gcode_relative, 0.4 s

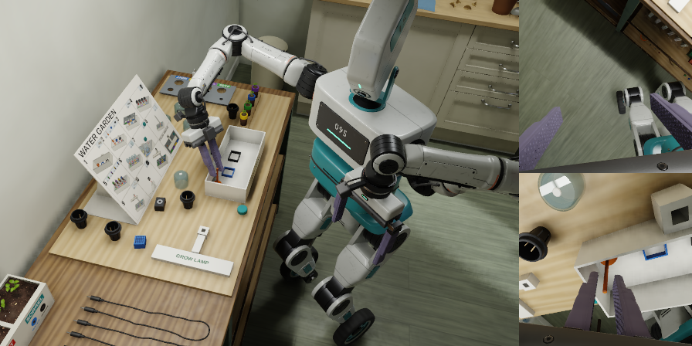R 393 -267 102, -10 41 -91, -97 -24 0, 22. L 339 281 331, 0 0 -100, 0 -100 0, 128. Base. Camera 912 635 1148, -43 -56 -71, -83 56 6

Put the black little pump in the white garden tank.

T1 G91 G1 X38.7 Y-5.6 Z27.2 A-4.7 B-1.6 C8.4 S62.4
